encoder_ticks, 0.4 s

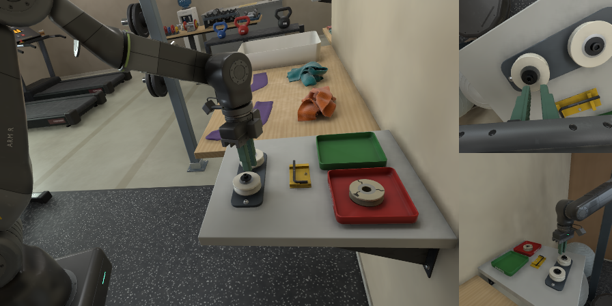R joints -24 40 78 -6 63 69, 580 134 83, 2 -10 -100, 68 73 -6, 14. Torso joints 431. Camera 495 -420 467, 7 85 -52, 96 -19 -19
1780,2500,2939,1979,2768,2837,14,431

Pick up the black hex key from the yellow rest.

1749,2529,2936,1855,2728,2561,14,431
